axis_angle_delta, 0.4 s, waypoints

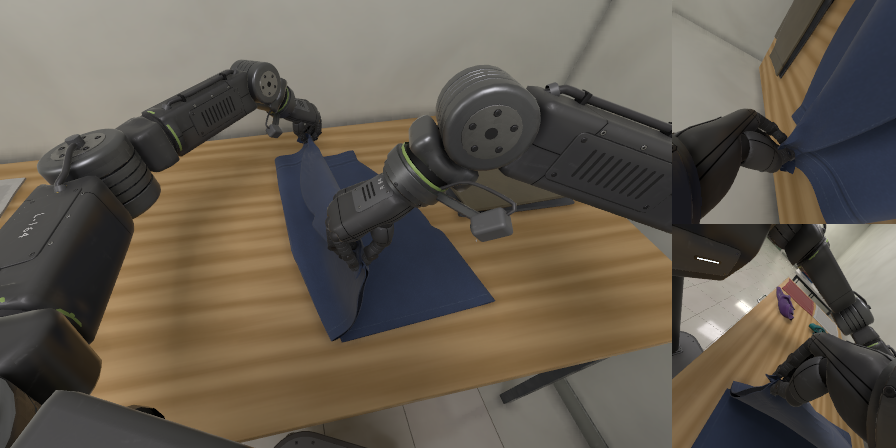R 334 46 1002, 0 0 -100, -35 94 0, 1, tips 12 27 104, 18 40 105, 2 41 106, -11 39 102, -23 40 92. L 713 239 884, 24 19 -95, -61 79 0, 0, tips 15 -39 103, 17 -52 105, 2 -44 107, -10 -41 103, -24 -43 91. Base. Head 14 50. Camera 129 20 1316, 62 15 -77, 24 -97 0

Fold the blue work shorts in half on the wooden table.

right position: 2.0 -4.4 -2.3; rotation: -0.62 -0.74 -0.26 0.1; gripper: 0.0; thumb: 0.6 3.9 -2.4; index: -0.4 -2.3 -1.4; middle: 0.3 -1.4 -0.9; ring: 0.0 -0.1 -0.1; little: 0.0 0.0 0.0
left position: 0.8 -1.0 -0.6; rotation: -0.76 0.64 0.06 0.8; thumb: 0.4 -3.3 -2.4; index: -0.1 1.8 -0.8; middle: 0.3 1.6 -1.0; ring: 0.0 0.0 0.0
base: 0.0 0.0 0.0
head: -0.1 0.0
